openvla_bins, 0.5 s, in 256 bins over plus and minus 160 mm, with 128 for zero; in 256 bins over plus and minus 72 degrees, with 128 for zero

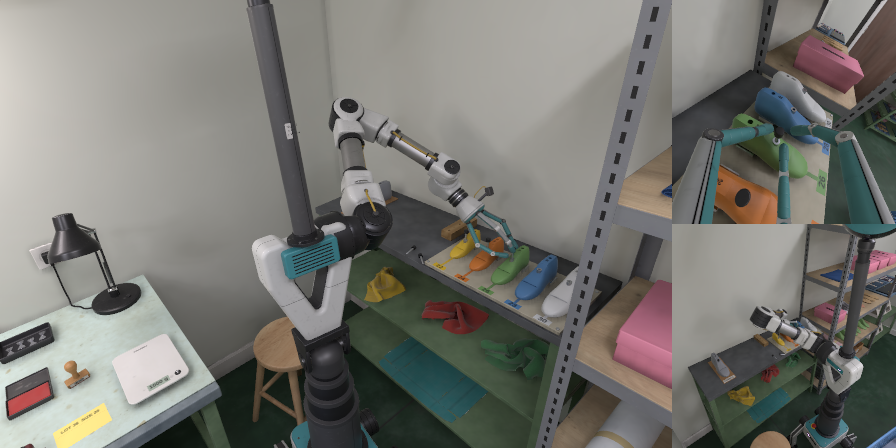R 522 79 1256, 64 73 -23, -72 46 -52, 28, tips 0 -25 199, 16 9 199, -16 9 200. Base. Camera 813, -9 -87 -49

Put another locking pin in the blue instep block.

119 116 127 138 139 128 40 128 128 128 128 128 128 128 128 128 128 128 128
